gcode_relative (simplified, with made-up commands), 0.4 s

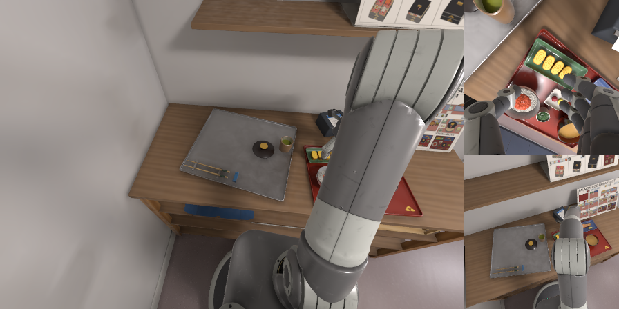R 555 -158 126, 0 0 -100, 64 -77 0, 78, tips 0 -53 176, 30 49 178, 0 49 178, -30 50 178. Base. Camera 11 170 767, 56 11 -82, 19 -98 0

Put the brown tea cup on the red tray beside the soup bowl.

G91 G1 X34.7 Y104.7 Z0.1 A-0.2 B0.0 C1.2 S80.8
M100 (thumb) 0.0 -1.3 0.1
M100 (index) 0.0 2.3 0.0
M100 (middle) 0.0 2.3 0.0
M100 (ring) 0.0 2.3 0.0
